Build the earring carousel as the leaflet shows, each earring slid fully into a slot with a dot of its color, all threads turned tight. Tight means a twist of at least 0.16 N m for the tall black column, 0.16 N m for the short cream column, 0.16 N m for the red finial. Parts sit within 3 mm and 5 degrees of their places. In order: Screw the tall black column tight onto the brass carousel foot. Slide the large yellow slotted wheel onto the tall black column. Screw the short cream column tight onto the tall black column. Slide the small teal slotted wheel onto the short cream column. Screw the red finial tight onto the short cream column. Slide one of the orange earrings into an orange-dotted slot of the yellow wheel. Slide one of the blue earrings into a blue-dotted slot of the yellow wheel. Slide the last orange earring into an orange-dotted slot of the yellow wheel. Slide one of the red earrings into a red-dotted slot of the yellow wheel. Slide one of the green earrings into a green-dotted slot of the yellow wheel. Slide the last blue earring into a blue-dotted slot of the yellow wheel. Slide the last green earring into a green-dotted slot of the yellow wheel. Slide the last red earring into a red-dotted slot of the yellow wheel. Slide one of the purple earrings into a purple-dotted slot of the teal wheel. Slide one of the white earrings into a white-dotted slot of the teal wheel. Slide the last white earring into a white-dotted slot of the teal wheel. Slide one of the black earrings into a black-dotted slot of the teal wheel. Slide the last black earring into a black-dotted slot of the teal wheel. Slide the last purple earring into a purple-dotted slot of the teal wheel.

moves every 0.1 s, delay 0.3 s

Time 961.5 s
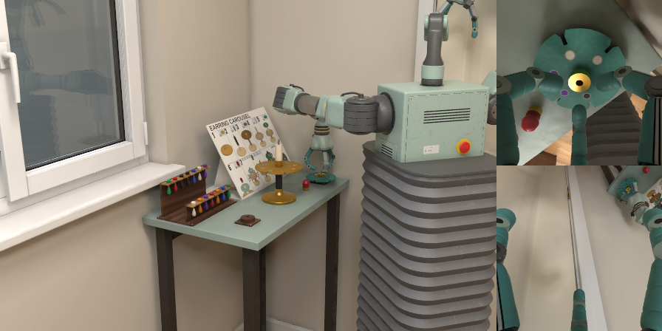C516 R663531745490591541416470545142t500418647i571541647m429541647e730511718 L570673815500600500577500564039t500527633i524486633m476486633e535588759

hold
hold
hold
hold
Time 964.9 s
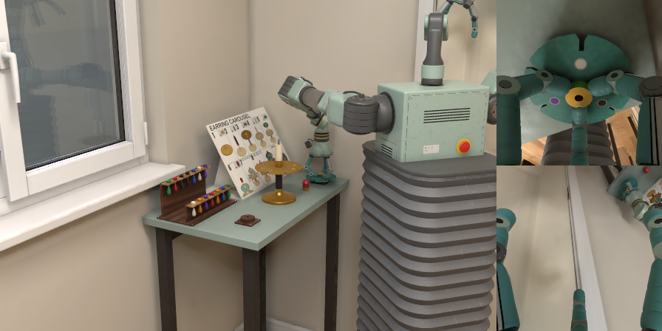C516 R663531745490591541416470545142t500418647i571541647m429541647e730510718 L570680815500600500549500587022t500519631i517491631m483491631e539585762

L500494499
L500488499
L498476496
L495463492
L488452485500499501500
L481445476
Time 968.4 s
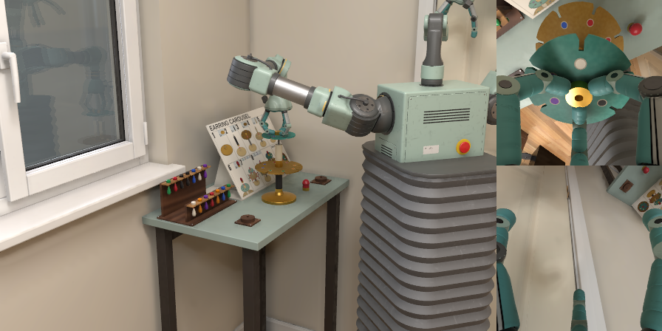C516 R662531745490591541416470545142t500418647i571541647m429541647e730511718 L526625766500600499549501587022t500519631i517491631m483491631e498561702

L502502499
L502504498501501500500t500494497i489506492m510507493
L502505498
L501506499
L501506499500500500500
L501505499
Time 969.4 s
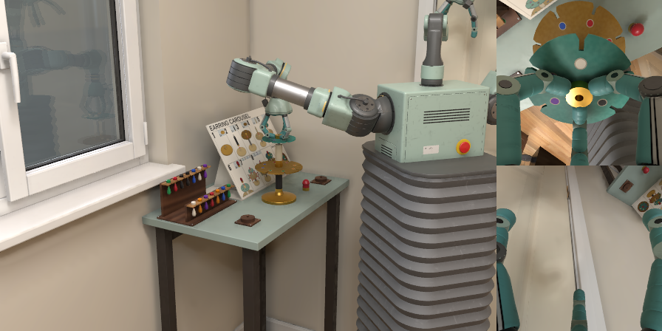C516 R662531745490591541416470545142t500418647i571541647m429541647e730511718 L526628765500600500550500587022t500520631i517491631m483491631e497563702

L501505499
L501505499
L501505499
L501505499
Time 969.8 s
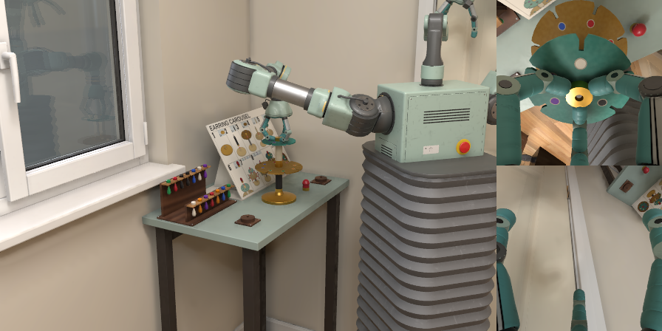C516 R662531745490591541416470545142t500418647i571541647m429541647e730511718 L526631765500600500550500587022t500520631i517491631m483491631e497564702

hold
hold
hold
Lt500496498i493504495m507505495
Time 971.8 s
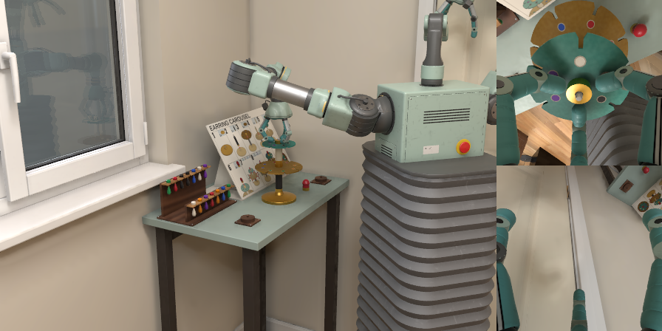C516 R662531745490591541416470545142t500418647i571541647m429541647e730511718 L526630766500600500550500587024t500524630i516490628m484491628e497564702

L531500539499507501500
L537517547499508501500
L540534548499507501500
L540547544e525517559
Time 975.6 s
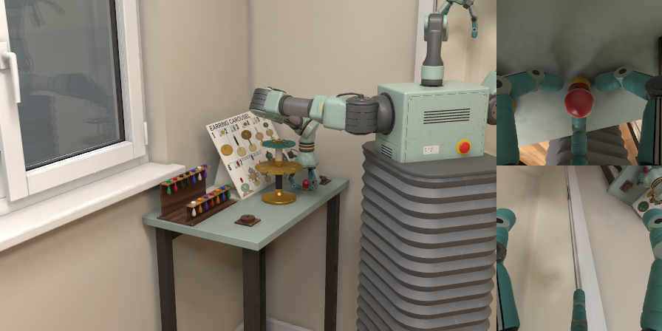C516 R663531745490591541416470545142t500418647i571541647m429541647e730511718 L553683790500600500538500592038t500527633i523486633m477486633e514591742

Lt500495494i490506491m510506491
Lt500490491i484510485m516509485
L500499500t500488492i484509487
Lt500489493i484508489m515508489
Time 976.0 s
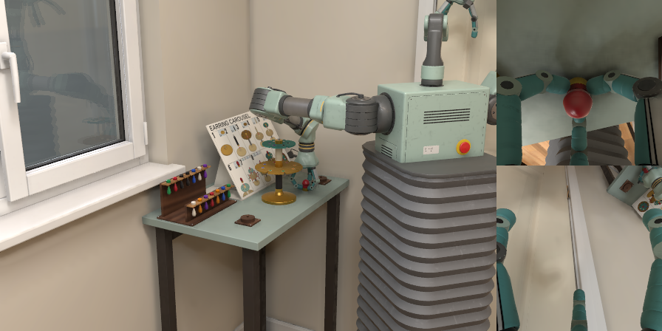C516 R663531745490591541416470545142t500418647i571541647m429541647e730511718 L553683790500600500538500592022t500519633i517490633m483491633e514591742

hold
hold
hold
hold
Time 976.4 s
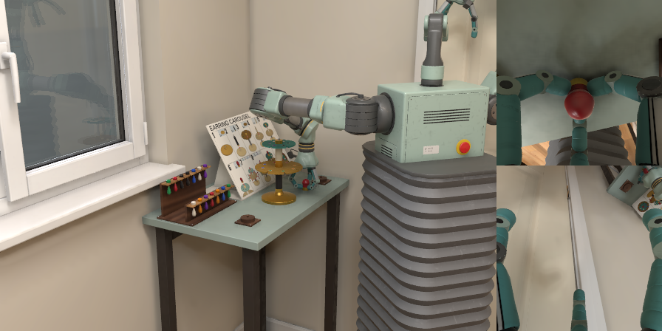C516 R663531745490591541416470545142t500418647i571541647m429541647e730511718 L552683790500600500538500592020t500518631i516491631m484491631e514591742

L501494499
L501488499
L502475502500495500500
L504461508500487500500
L505448514499472501500
L505440517499456502500
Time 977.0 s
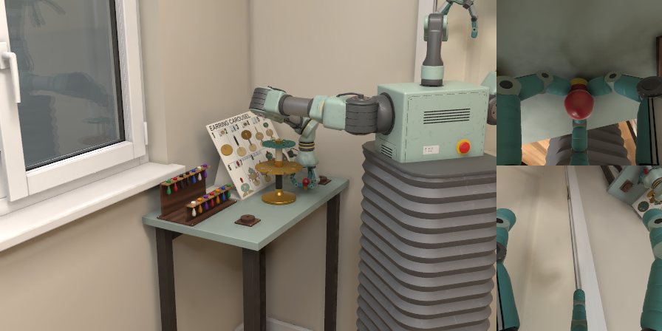C516 R663531745490591541416470545142t500418647i571541647m429541647e730511718 L553681790500600499538501593020t500518631i516491631m484491631e513590742

L502438514498443502500
L497439507499435502500e503470498
L491444497500432502500e496472490
L485447489501431502500
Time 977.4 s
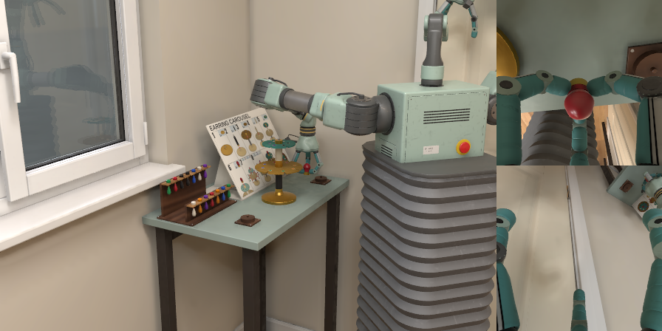C516 R663531745490591541416470545142t500418647i571541647m429541647e730511718 L554664795499600498499502600020t500518631i516491631m484491631e515581743

L482451482501431502500
L480453479501431501500
L479457477501431501500
L479459476501431501500
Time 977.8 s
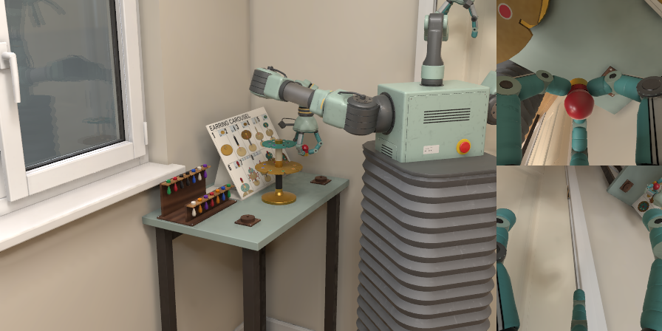C516 R663531745490591541416470545142t500418647i571541647m429541647e730510718 L550647794498600498432500573020t500518631i516491631m484491631e512573738

L479461476501431501500
L479464475501431501500
L478467474501430501500
L478470472501430501500e486494469
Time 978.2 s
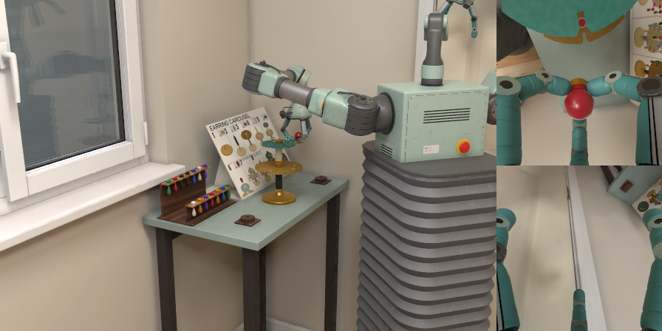C516 R662531745490591541416470545142t500418647i571541647m429541647e730511718 L543634787499600498400499506020t500518631i516491631m484491631e507569728

L477474470501430501500e486496467
L476478469501431500500e485500465
L475485468501432500500e484505463
L475492467501434500500
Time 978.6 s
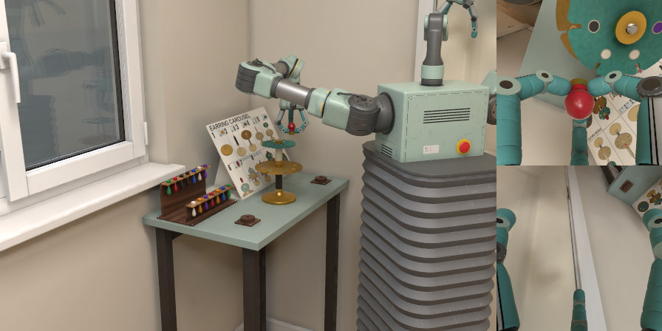C516 R662531745490591541416470545142t500418647i571541647m429541647e730511718 L536624778499600499423499436020t500518631i516491631m484491631e502567718

L478500471500444500500e486522473
L485508479500460500500e487539484
L491510487500476500500e490542493
L496508494500488500500e495530500
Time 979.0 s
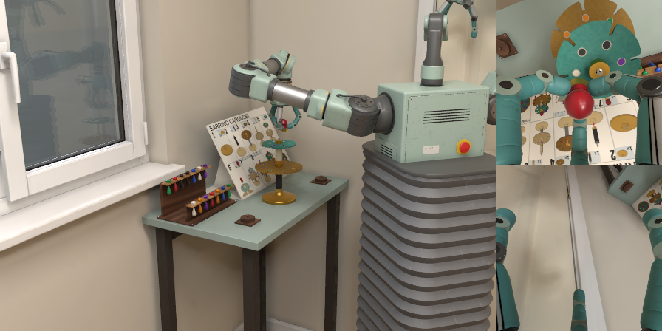C516 R662531745490591541416470545142t500418647i571541647m429541647e730511718 L528621769500600500485500401020t500518631i516491631m484491631e496569706

hold
hold
hold
hold
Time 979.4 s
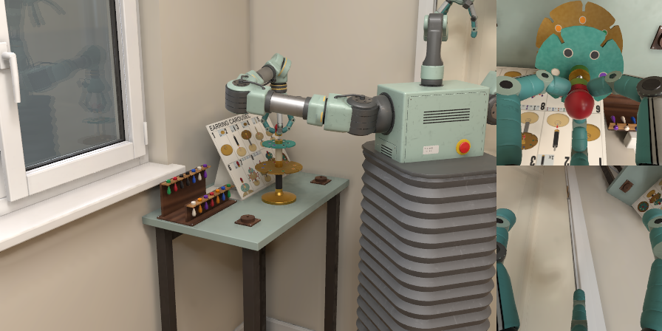C516 R662531745490591541416470545142t500418647i571541647m429541647e730511718 L525624766500600500507500400020t500518631i516491631m484491631e494580705

hold
hold
hold
L502498499
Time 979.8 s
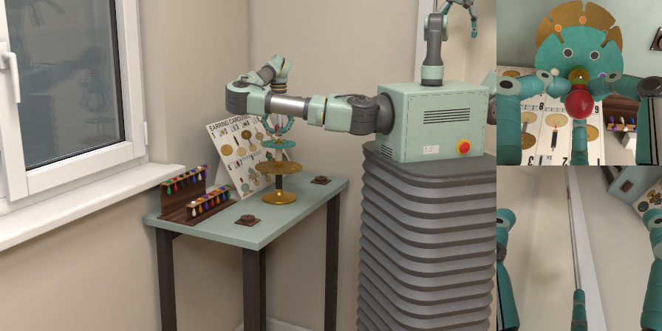C516 R662531745490591541416470545142t500418647i571541647m429541647e730511718 L525624765500600500507500400020t500518631i516491631m484491631e494580705

hold
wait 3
L501503499497500499500
L501506499495500499500
L502508499
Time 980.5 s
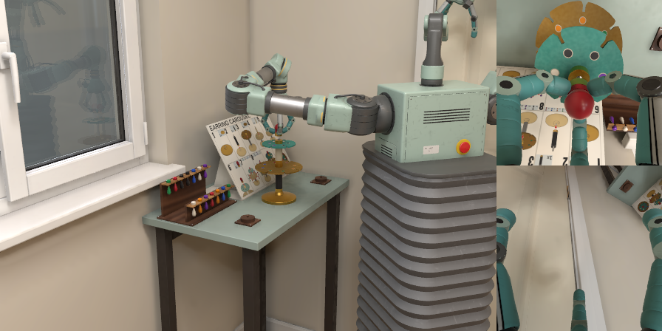C516 R662531745490591541416470545142t500418647i571541647m429541647e730511718 L525624765500600500507500400020t500518631i516491631m484491631e494580705

L502507499497504499500
L502504499499524500500
L501502499500548500500
L501500500500567500500
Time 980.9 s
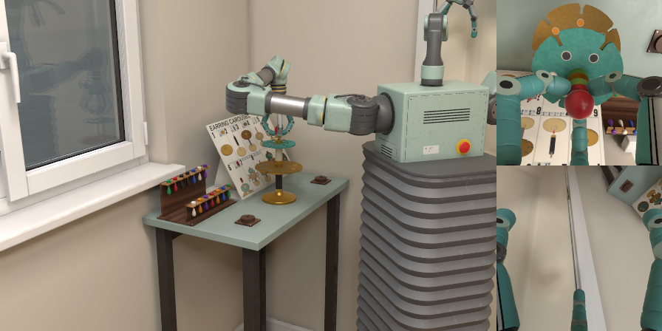C516 R662531745490591541416470545142t500418647i571541647m429541647e730511718 L526626765501600495506495400020t500518631i516491631m484491631e494581706

L501500500500577500500
L502500500500580500500
L501500500500580500500
L502500500500580500500
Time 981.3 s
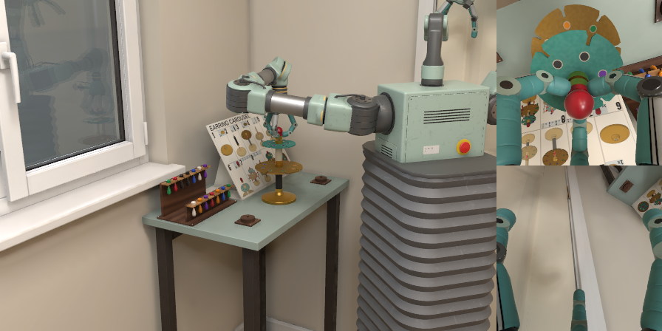C516 R663531744490591541416470545142t500418647i571541647m429541647e730511718 L526627765498600495450495413020t500518631i516491631m484491631e495578706

L502500499500580500500
L502500499500580501500
L501500499500580501500e500491493
L501500499500580501500i485510489
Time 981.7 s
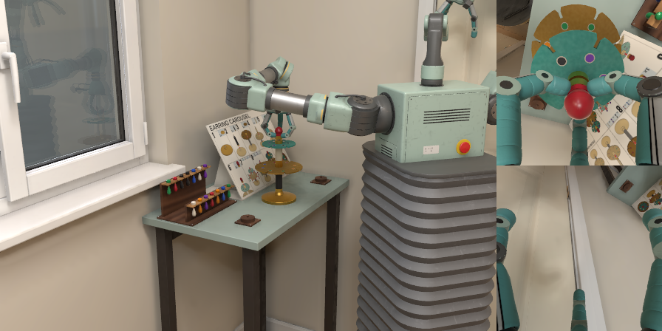C516 R662531745490591541416470545142t500418647i571541647m429541647e730511718 L526627765496600498402496483020t500518631i516491631m484491631e495576705

L501500499500580500500
L501500499500580500500
L501500499500580500500
L501500499500580500500
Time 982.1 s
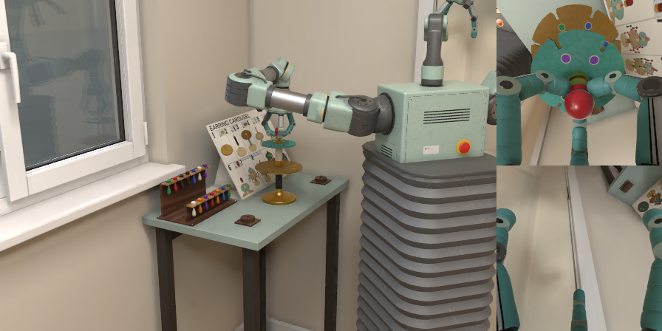C516 R662531745490591541416470545142t500418647i571541647m429541647e730511718 L526627766496600503423495564020t500518631i516491631m484491631e495573703

L501500499500580500500
L501500499500580500500e500494496
L501500499500580500500
L501500499500580500500
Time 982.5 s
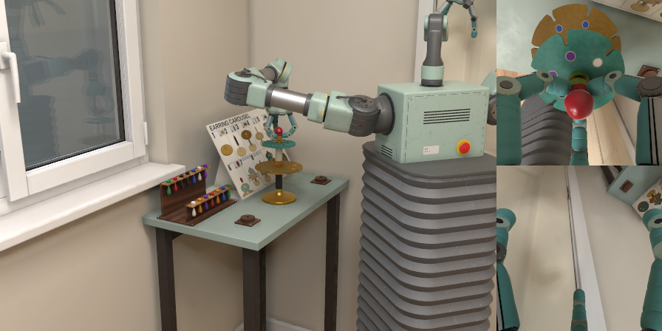C516 R662531745490591541416470545142t500418647i571541647m429541647e730511718 L526627766499600505500495600020t500518631i516491631m484491631e494572700

L501500499501581500500
L500500499501581500500
L500500499501580500500
L500500499500580500500e503491504
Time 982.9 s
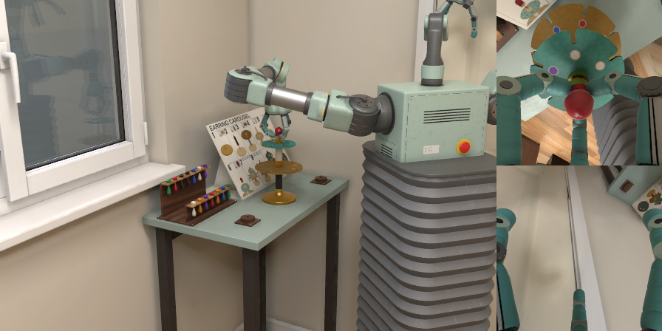C516 R662531745490591541416470545142t500418647i571541647m429541647e730510718 L526627765503600503576495565020t500518631i516491631m484491631e494570700

L501500499500580500500
L501500500500580500500
L501500500500580500500
L501500500500580500500
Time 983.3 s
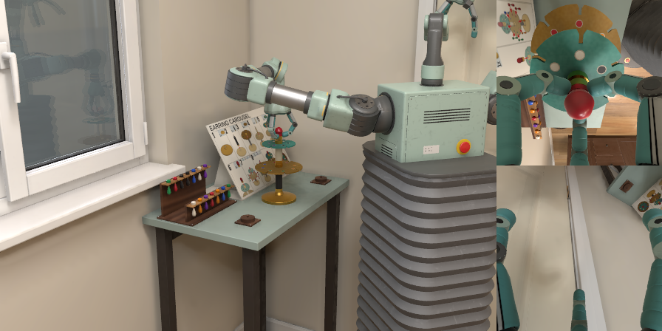C516 R662531745490591541416470545142t500418647i571541647m429541647e730511718 L526627765505600500598495483020t500518631i516491631m484491631e495568701

L501500500500576500500
L501498500500556500500
L501497500500532500500
L501497499500513500500
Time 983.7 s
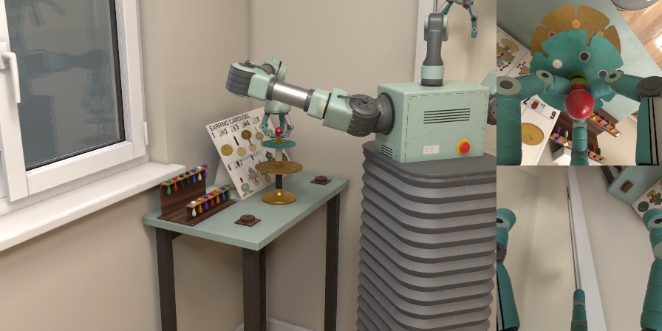C516 R662531745490591541416470545142t500418647i571541647m429541647e730511718 L526627765504600496551495414020t500518631i516491631m484491631e497565703

hold
L501497499
hold
hold
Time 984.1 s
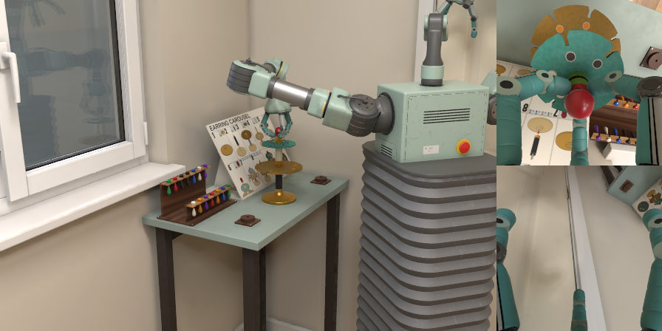C516 R662531745490591541416470545142t500418647i571541647m429541647e730511718 L526627765502600495524495403020t500518631i516491632m484491631e497564703

L501495500
L501494500
hold
Li484510487
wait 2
L502497499502499501500t500494497i491505494m508504495
L502498499503495502500t500500499i499500500m501500500
L502500499504476503500t500502500i501499500m499499500
L502502499504453503500t500503500i502498500m497499500e498505497
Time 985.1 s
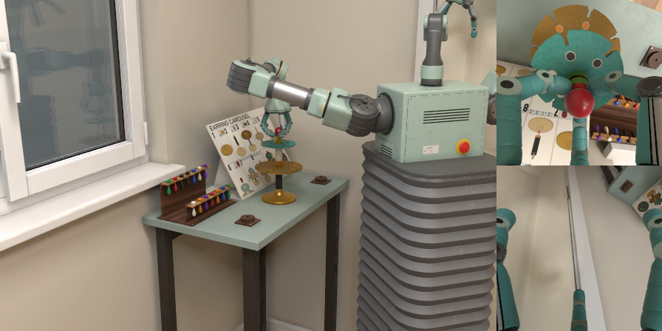C516 R662531745490591541416470545142t500418647i571541647m429541647e730511718 L526627765502600495525495403020t500518632i517491632m484492632e497564703

L501502499502434502500t500504500i503498499m497498499
L501502499501424501500m497499500
L501500499500421500500m498499500
L501499499500420500500t500502500i502499500m498499500
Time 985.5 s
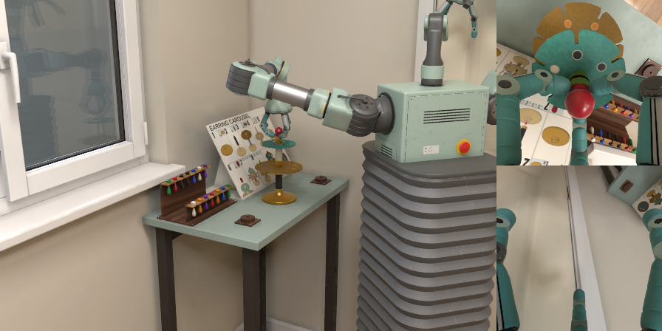C516 R662531745490591541416470545142t500418647i571541647m429541647e730511718 L526627765500600500559500419026t500521632i518490632m482490632e496566702

L501499498500420500500t500501501
L501499498500421500500t500501501i501499501e499505501
L501499499500421500500m499499501
L501499499500421500500
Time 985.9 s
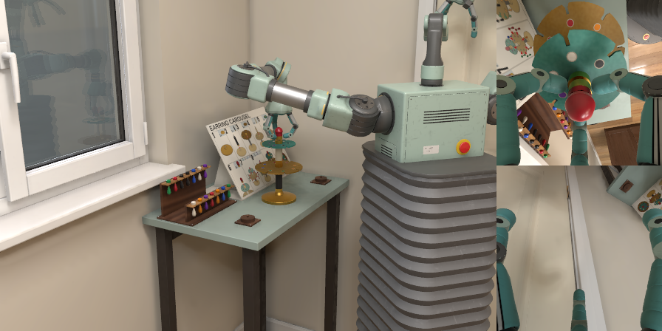C516 R662531745490591541416470545142t500418647i571541647m429541647e730511718 L526627766500600500600500492031t500524632i521489632m479489632e496568702

L501498499500420500500
L501498499500420500500
L502498499500420500500
L501499499500420500500
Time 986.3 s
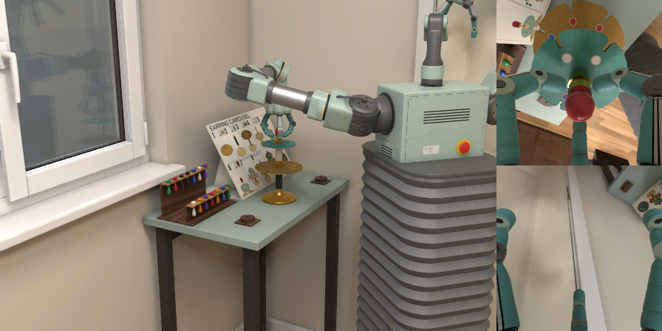C516 R662531745490591541416470545142t500418647i571541647m429541647e730511718 L525627765500600500571500571033t500524633i522488633m479488633e495570702

L501499499499420500500e500505504
L501499499500420500500
L501498499500421500500
L502498499500421500500
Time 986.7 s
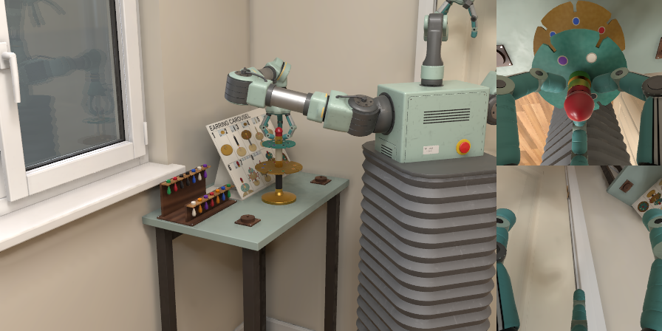C516 R662531745490591541416470545142t500418647i571541647m429541647e730511718 L526627765501600500491500600033t500524633i522488633m479488633e495573702

L501499499500421500500
L501499500500420500500
L501499499499420500500
L501498499500420500500
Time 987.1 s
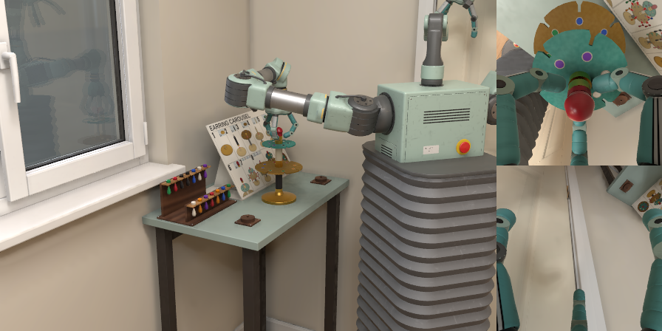C516 R662531745490591541416470545142t500418647i571541647m429541647e730511718 L526627765500600500419500558033t500524633i522488633m479488633e494575702

L501498499500420500500e500506503
L501498499500420500500
L502499499500421500500
L502499499500421500500
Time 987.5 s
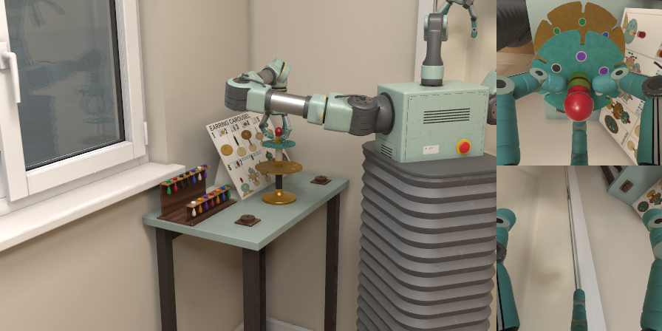C516 R662531745490591541416470545142t500418647i571541647m429541647e730511718 L525627765500600500403500475033t500524633i522488633m479488633e494578703

L501499499500421500500
L501498500500423500500
L501498500500438500500e500523508
L501498499500455500500e501532512
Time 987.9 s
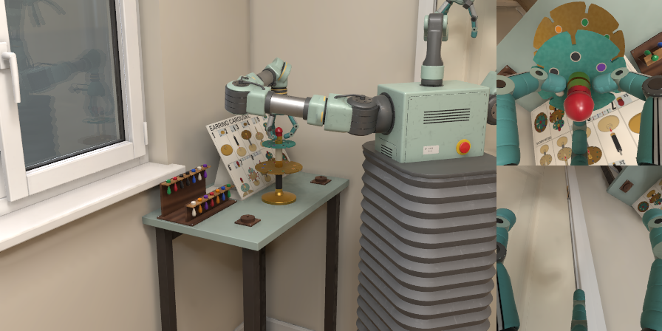C516 R662531745490591541416470545142t500418647i571541647m429541647e730511718 L526627765500600500456500410033t500524633i522488633m479488633e494580704

Re500500501 L501499499500469500500e502539513
L501499499500475500500
L501499499500478500500
L502499499500478500500
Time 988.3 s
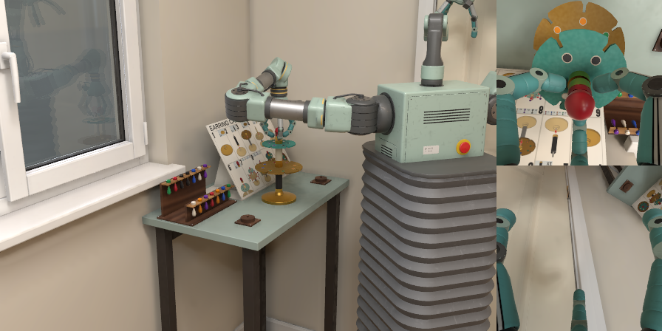C516 R662531745490591541416470545142t500418647i571541647m429541647e730511718 L526627765500600500514500401033t500524633i522488633m479488633e494589706

L502499499500479500500
L502499499500483500500
hold
hold
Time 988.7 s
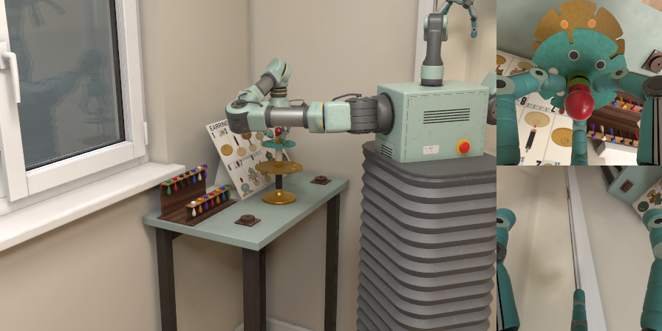C516 R662531745490591541416470545142t500418647i571541647m429541647e730511718 L526627765500600500538500407033t500524633i522488633m479488633e495597709

hold
hold
L501498499500501500500t500498500i498501500m502501500
L501498499500502500500t500495500i495502500m505502500
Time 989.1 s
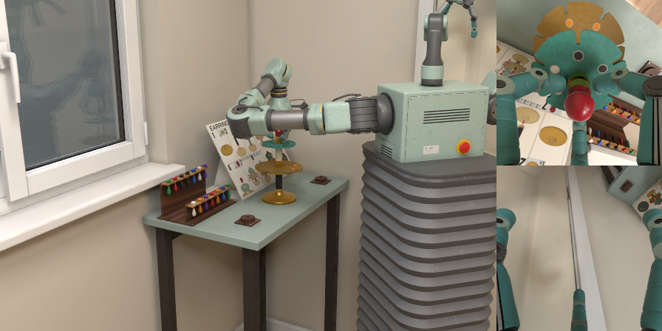C516 R662531745490591541416470545142t500418647i571541647m429541647e730511718 L526627765500600500546500411033t500524633i522488633m479488633e496599710

L501498499500503500500t500495500
L501499499500505500500t500496500i495502500m505502500
L501499499500510500500t500497500i495503500m505503500
L501499499500518500500t500501500i499501499m501501499e498492497
L501498499500536500500t500497497i494504495m507504495
L501499499501555500500t500492494i488508490m513507490e497481494
